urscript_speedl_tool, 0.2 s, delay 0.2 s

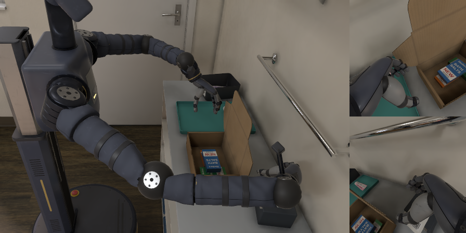R 344 631 611, -23 64 73, 96 0 29, 68, tips 15 5 124, 21 88 125, 4 88 125, -12 89 122, -27 91 109. L 175 674 980, -2 94 -35, -100 -2 1, 68, tips 15 -5 125, 21 -88 126, 4 -88 126, -12 -89 122, -27 -88 109. Base. Camera 1611, 4 59 81, 100 -6 0

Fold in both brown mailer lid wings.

speedl(in_tool([0.000, 0.000, 0.000, 0.00, 0.00, 0.00]), a=5) # right
rq_move(74) # right
set_thumb([0.000, 0.000, 0.000]) # right
set_index([0.000, 0.000, 0.000]) # right
set_middle([0.000, 0.000, 0.000]) # right
set_ring([0.000, 0.000, 0.000]) # right
set_little([0.000, 0.000, 0.000]) # right
speedl(in_tool([-0.014, -0.213, -0.100, -0.06, 0.80, 0.17]), a=5) # left
rq_move(75) # left
set_thumb([0.000, 0.000, 0.000]) # left
set_index([0.000, 0.000, 0.000]) # left
set_middle([0.000, 0.000, 0.000]) # left
set_ring([0.000, 0.000, 0.000]) # left
set_little([0.000, 0.000, 0.000]) # left
set_base([0.000, 0.000, 0.00])
